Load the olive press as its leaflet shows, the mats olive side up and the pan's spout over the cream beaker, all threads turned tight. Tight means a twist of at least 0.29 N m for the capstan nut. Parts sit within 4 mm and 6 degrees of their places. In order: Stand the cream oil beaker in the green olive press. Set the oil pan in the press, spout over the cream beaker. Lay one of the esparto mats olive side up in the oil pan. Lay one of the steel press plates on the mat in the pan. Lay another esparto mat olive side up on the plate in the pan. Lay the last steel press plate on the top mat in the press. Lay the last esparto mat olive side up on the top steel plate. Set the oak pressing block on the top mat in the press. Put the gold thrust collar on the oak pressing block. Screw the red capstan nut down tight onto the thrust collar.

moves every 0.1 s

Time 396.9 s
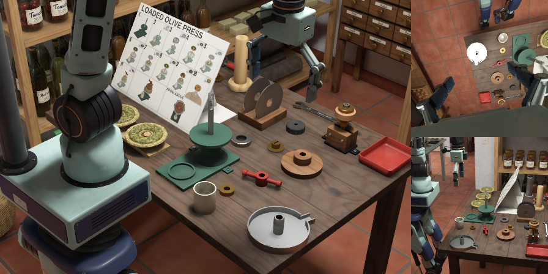C534 R539663539499600500427500568138e455579522

hold
B495503500
B484509500
B471517500
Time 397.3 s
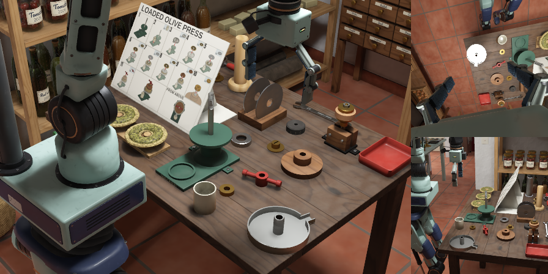C534 R535663538499600500427499568138e452579521

B464521500
B466520500
B475515500
B488507500
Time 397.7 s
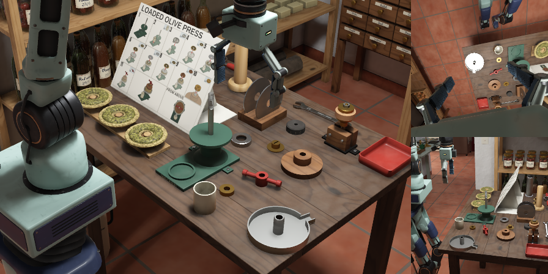C534 R520663533500600500427500568138e436579516

hold
hold
hold
hold
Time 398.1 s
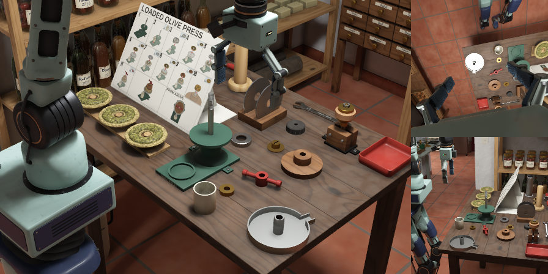C534 R520663533499600500427500568138e436579516

hold
hold
R500502500
R500507500e500507500
R500514500e500515500
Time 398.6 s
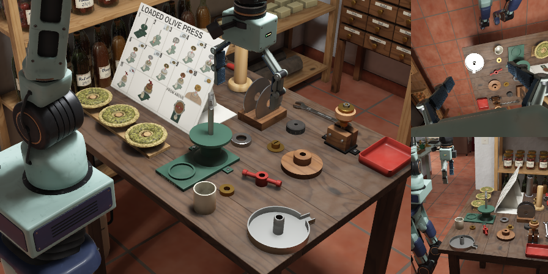C534 R520664533499600500427500568138e436580516

R500520500e500520500
R500525500e501521500
R500525500e501521500
R500522500e500520500
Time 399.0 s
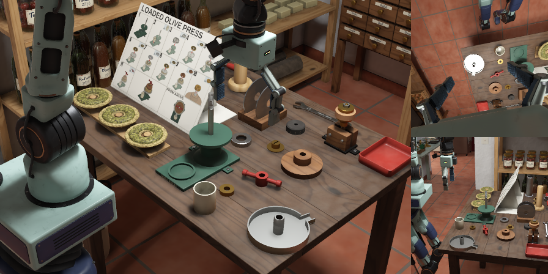C534 R520675533499600500427500568138e436589516

R500520500e500520500
R500519500e500520500
R500520500e500520500
R500520499e500520500
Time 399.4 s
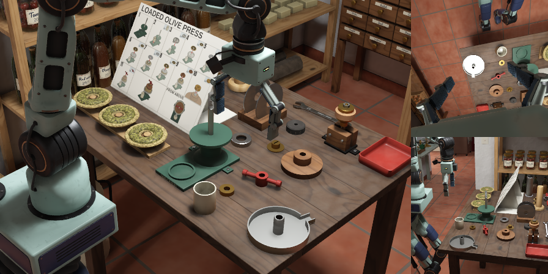C534 R520682533499600500427500568138e436598516

R500519500e500520500
R500520500e500521500
R500518500e499521501
R500512500e499518501
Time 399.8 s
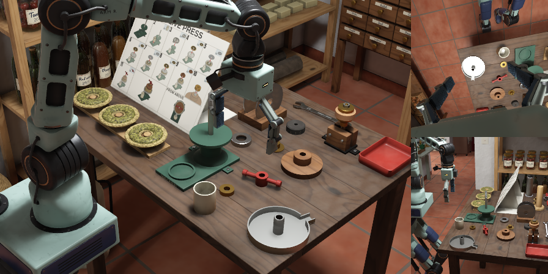C534 R520692533499600500427500568138e436607516

hold
hold
hold
hold
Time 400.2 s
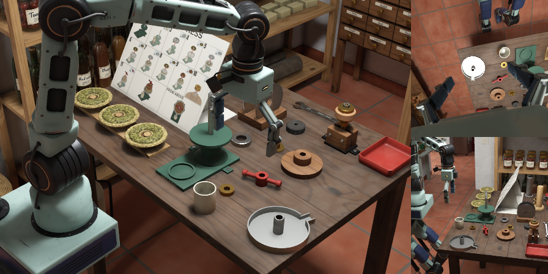C534 R520693533499600500427500568138e436609516

hold
R495506506500500500460
R489513512500500500460
R481522521500500500460
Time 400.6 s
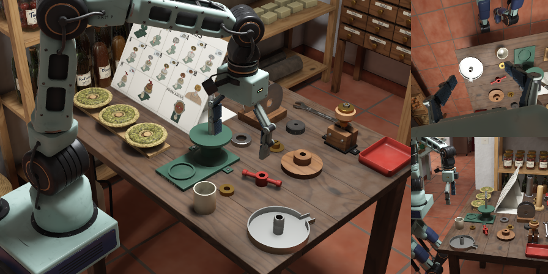C534 R517697537499600500427500569120e434609517

R475530529500500500460
R471536534500500500471
R470539535
R472544532
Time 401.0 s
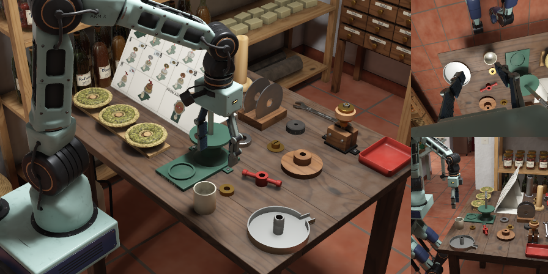C534 R505713551499600499427500569085e430608521

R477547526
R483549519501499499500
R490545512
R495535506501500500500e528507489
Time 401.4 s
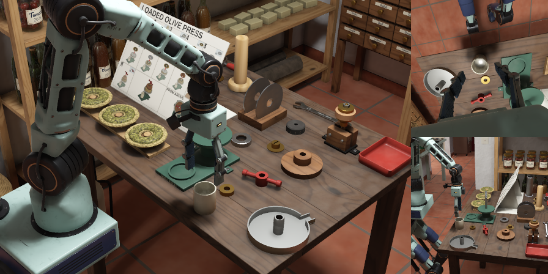C534 R498732558500600499427501568085e439609519

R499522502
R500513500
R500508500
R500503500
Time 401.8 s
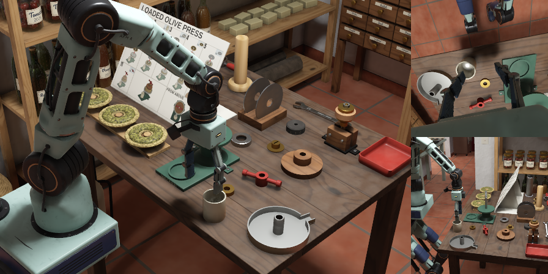C534 R498739559500600500427500568085e446612517

hold
hold
hold
R501492499
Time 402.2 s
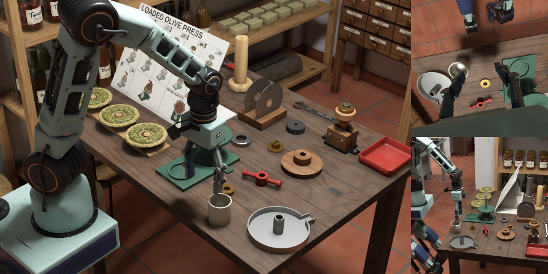C534 R498739559500600500427500568085e446612517

R503483496
R508481489
R515486481
R519497476
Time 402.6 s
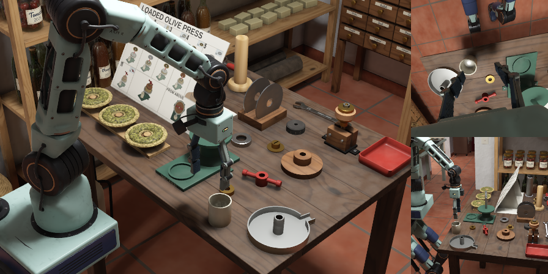C534 R503731553500600500427500568085e441610517

R518509476
R513515484
R507515493
R502511498500500499500
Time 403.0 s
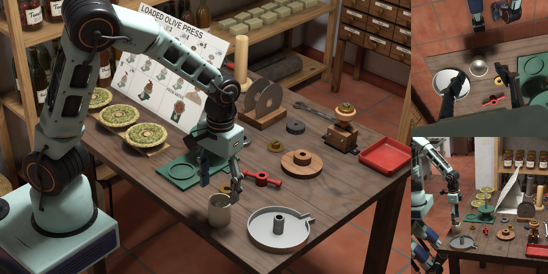C534 R507737547499600500427499568085e448612513

R500507499
hold
R500501500
hold
hold
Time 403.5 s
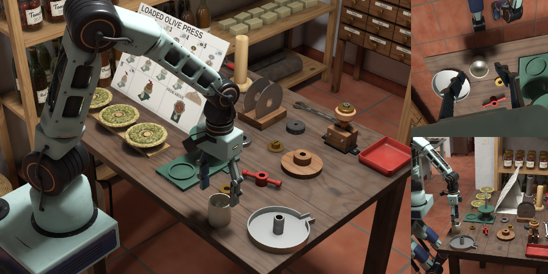C534 R507739547500600500427500568085e448613513

R501509500
R502518500
R502521501
R500518501
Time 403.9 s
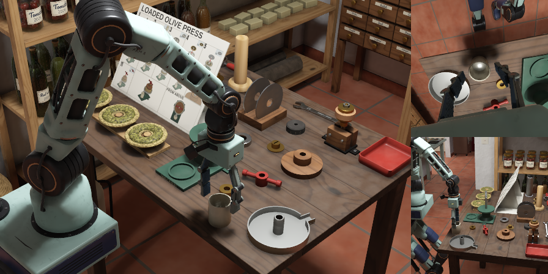C534 R508744547500600500427500568085e454615512

R499512500e511505496
R500507499
hold
R500501501
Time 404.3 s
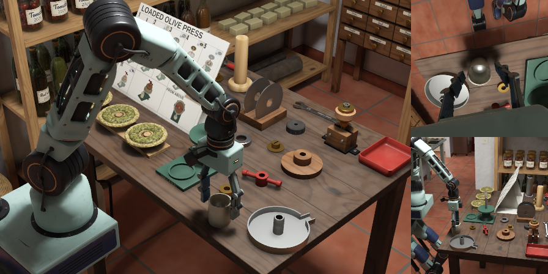C534 R508748547500600500427500568085e457616511

hold
hold
R500500500500500500460
hold
hold
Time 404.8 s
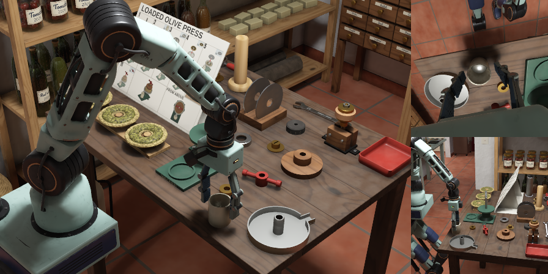C534 R508749547500600500427500568078e457616511

hold
hold
hold
hold
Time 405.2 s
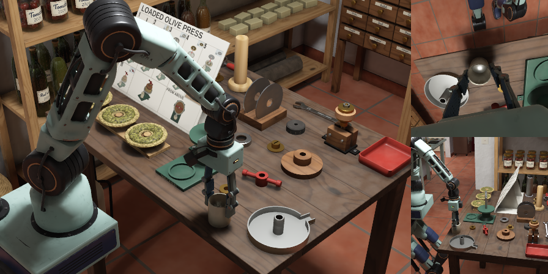C534 R508749547500600500427500568056e457616511

hold
R500491500
R499482501
R494476510
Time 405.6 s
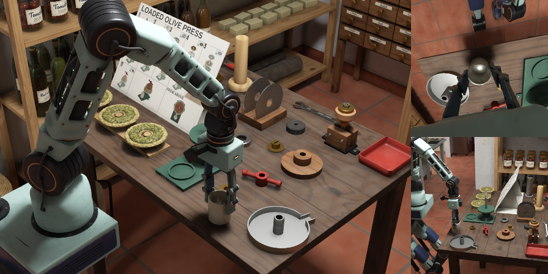C534 R508745547500600500427500568056e454615511

R489475521
R482477535
R476481546
R473486550
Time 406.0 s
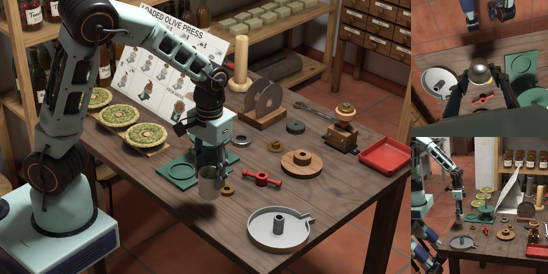C534 R500735561501600500427501568056e446611518

R472490552
R472495552501500501500
R472500550e515505511
R476508544
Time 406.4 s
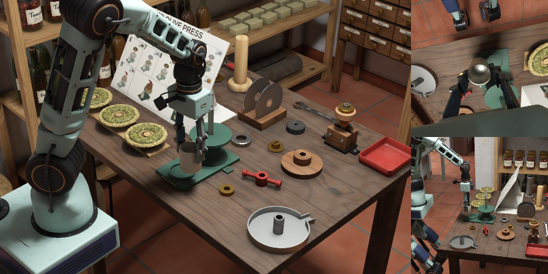C534 R488732583500600499427501568056e448612524

R482516533
R489518521
R495515510
R499510503
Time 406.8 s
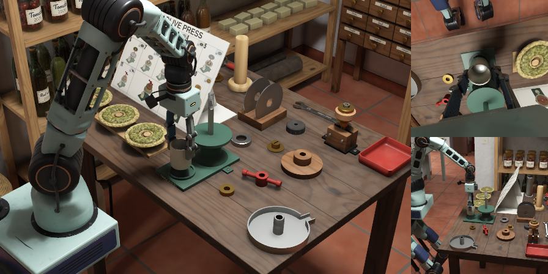C534 R483739593500600499427500568056e456615530

R500507500
hold
R500500500
hold
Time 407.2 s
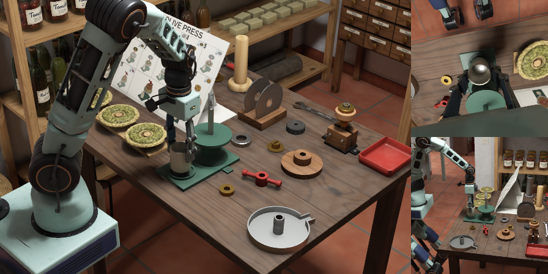C534 R483741593500600500427500568056e457616530

hold
R501506500
R502511500
R501511500
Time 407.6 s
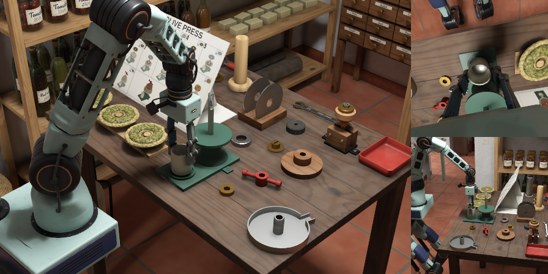C534 R484744593500600500427500568056e459617531

R500507499500500500520
hold
R500501500
hold
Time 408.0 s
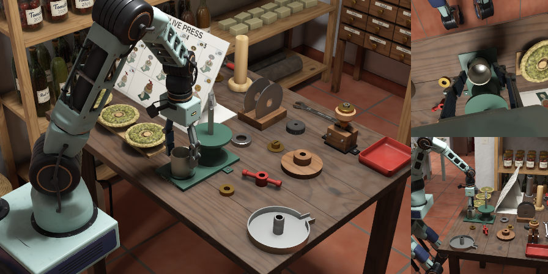C534 R483746593500600500427500568076e460618532

hold
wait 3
R500490500
R501478499500501500500
R508467492500504500500
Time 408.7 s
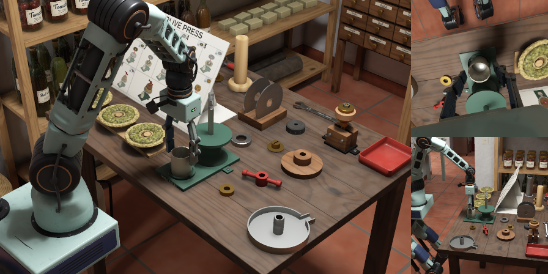C534 R484743593500600500427500568076e457616530

R517462484500508500500e475488483
R528466473500515500500e479491483
R537476464500520501479
R543487460500522501500
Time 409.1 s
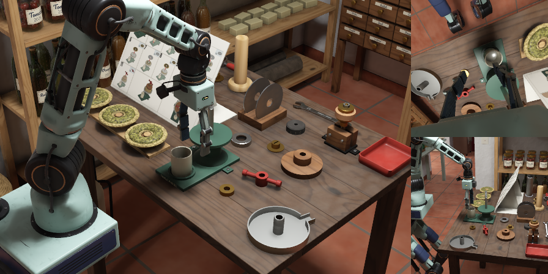C534 R495727582500600501443499582076e447612523

R545494458500523500500
R545499456499523500500
R546502456499523500500
R545505458499522500500
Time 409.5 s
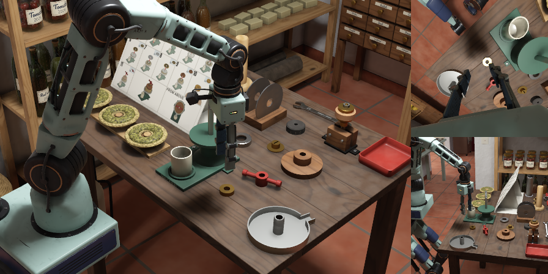C534 R514726564499600501474499597055e452613519

R544507458499522499500e523510486
R544510458499522499500
R543513459500522499500
R539518463500519499500
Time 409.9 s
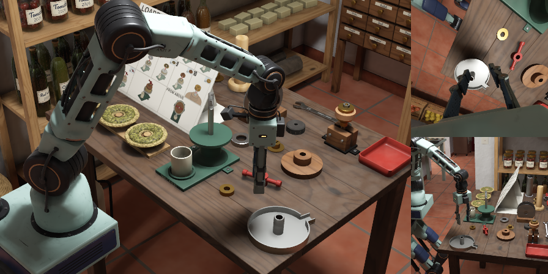C534 R531729548499600500503500600055e463619513

R533522468500515499500
R523522479500509499500
R512519489499504499500
R504513497
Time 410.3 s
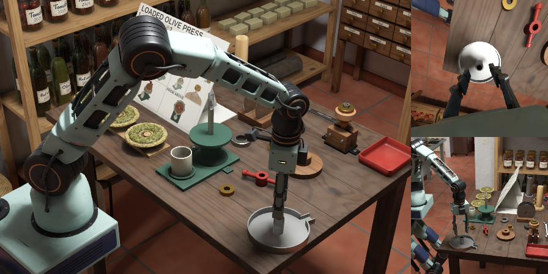C534 R543739535499600500522500597055e472625510

R502508500
hold
R500501500500500500500
hold
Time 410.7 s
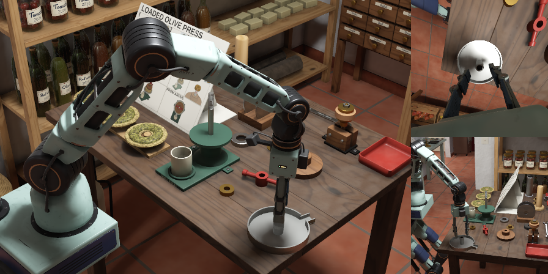C534 R544741535500600500523500597055e473626510

hold
R499510501
R498519501e507507497
R498523501e509508496
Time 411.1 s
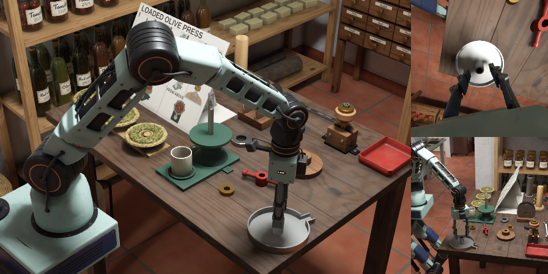C534 R543747535500600500523500597055e475627510

R499521500
R500515500
R500509501
R500503500
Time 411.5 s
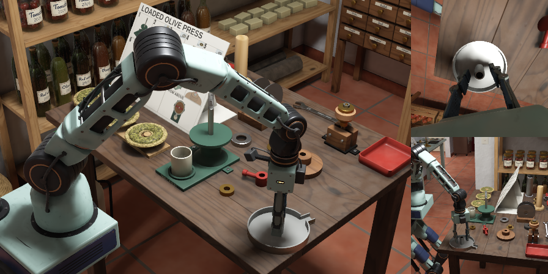C534 R543752536500600500523500597055e478630509

hold
hold
R500500500500500500460
R500500500500500500460
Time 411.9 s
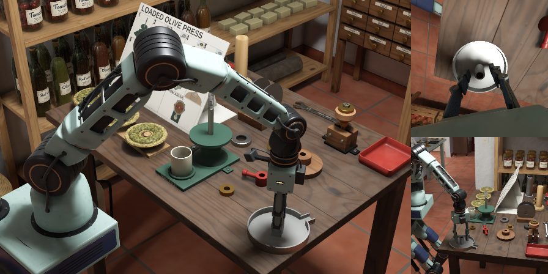C534 R543752535500600500523500597054e478630509

R500500500500500500460
R500500500500500500467
hold
hold
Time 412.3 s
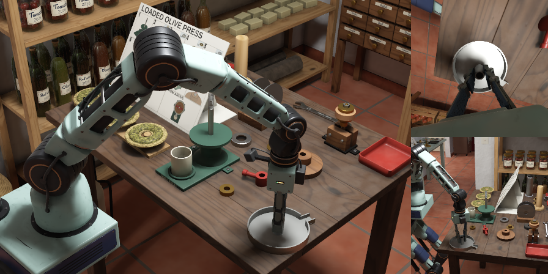C534 R543752535500600500523500597025e478630509

hold
hold
R500490500
R499479502500499500500
R496465509500492499500
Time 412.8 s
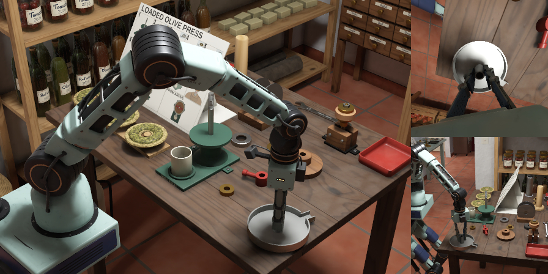C534 R543750535499600500522500597025e476628510

R492457516500484499500
R490461519500477500500
R490469520500472500500
R490475520500470500500e490494498
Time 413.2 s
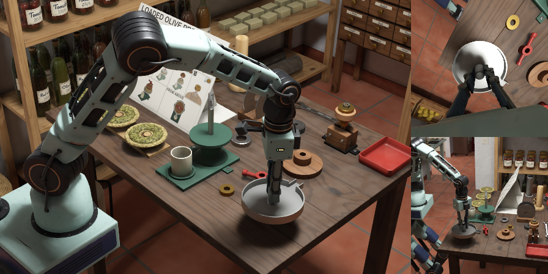C534 R539733543500600500489500599025e469622511

R489476520500469500500
R490477519500469500500
R490478520500469500500
R489479521500469500500
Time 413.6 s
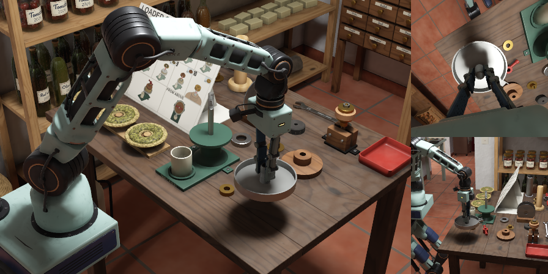C534 R535724552500600500444500583025e465620511

R488479521500470499500
R488479521500470499500
R488479521500469500500e497498499
R489479522500469500500
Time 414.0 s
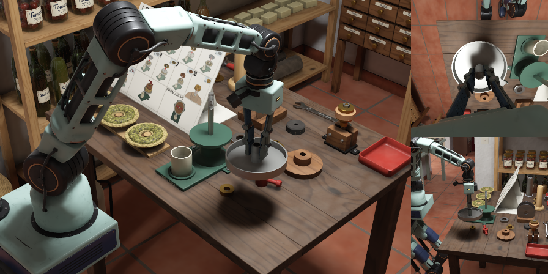C534 R530716561500600499413501549025e462619512

R489480521501469500500
R488480522501469500500
R488481522500470500500
R488481522500469500500
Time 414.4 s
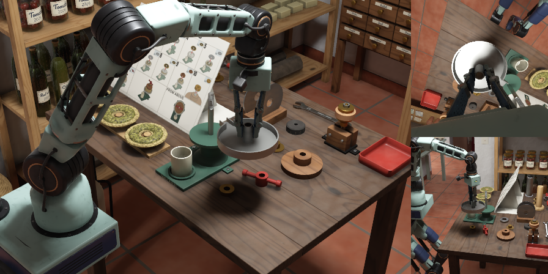C534 R525708571500600500400500503025e462618512

R488481522500469500500e505503500
R487481522500469500500
R488481523500470500500
R488481523501470500500
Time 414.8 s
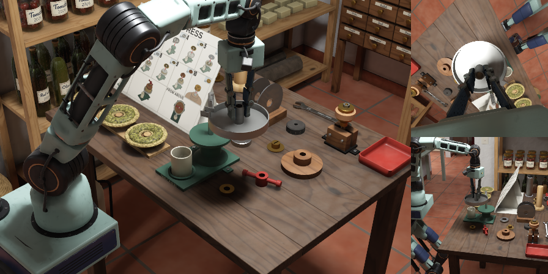C534 R520701579500600500407500462025e464620513

R488482523501469500500
R487483523500469500500
R487483524500469499500e511507506
R487484524501469499500
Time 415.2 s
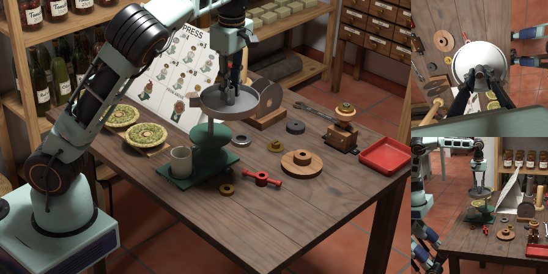C534 R514693591500600500440500420025e468622516

R487485523501469500500
R486487526500469500500
R485489528500471500500
R484496529500475500500
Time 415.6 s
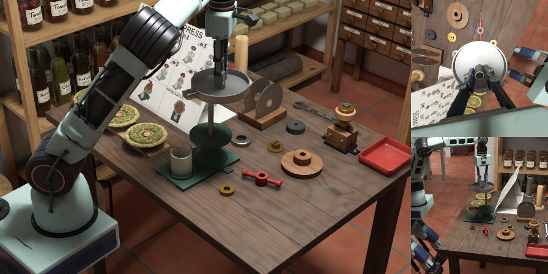C534 R508688602500600500482500402025e473625522

R484503527501480500500
R489510520501487500500
R494513510500494500500
R499511503500498500500
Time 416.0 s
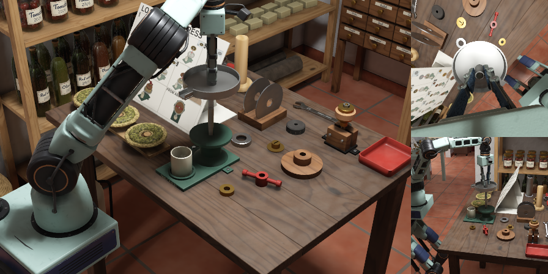C534 R504692611500600500503500400025e477628528

R499506500
R500501499
hold
hold
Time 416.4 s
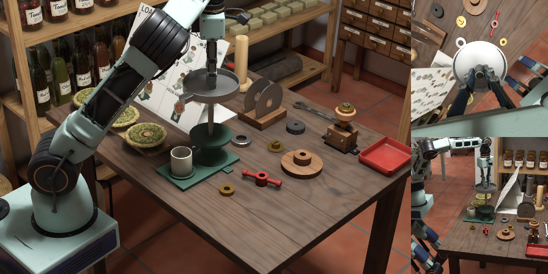C534 R504694611500600500504500400025e477629527

R500504500499500501500
R500509501498500501500
R500512501e507506503
R499513500
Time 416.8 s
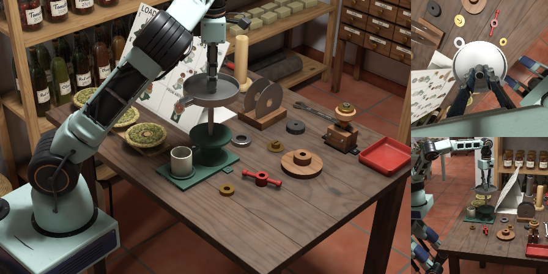C534 R504698612499600498504498400025e479630529

R499520499
R500528500
R500536501
R500540500
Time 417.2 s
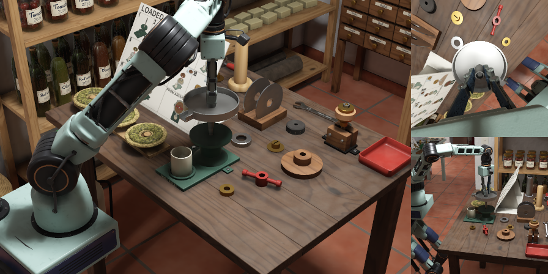C534 R504711612500600498504498400025e482633528

R500540500
R500536500e512513502
R499526500
R500516500
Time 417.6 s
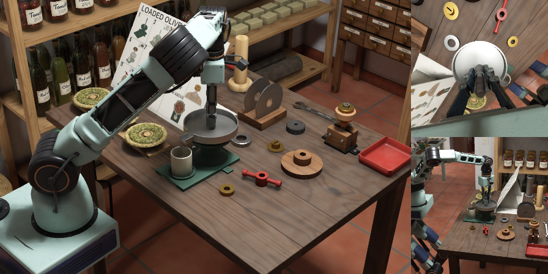C534 R504726612500600498504498400025e486638529

R500508500
R500506500500500500520
R500503500
hold
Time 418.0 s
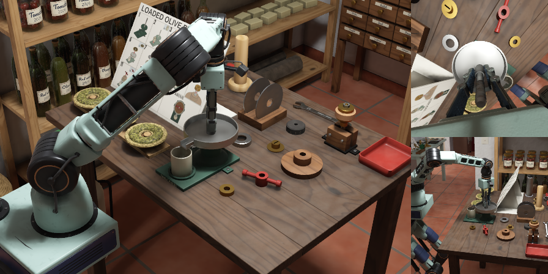C534 R504730612500600499504499400032e487639529

hold
hold
hold
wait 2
R500491500500500500540
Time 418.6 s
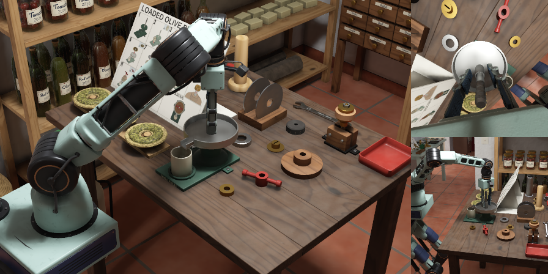C534 R504730612500600499504499400045e487639529

R498482501500500500540
R489481504500501500540
R477487508500503500540
R462497514500505500540
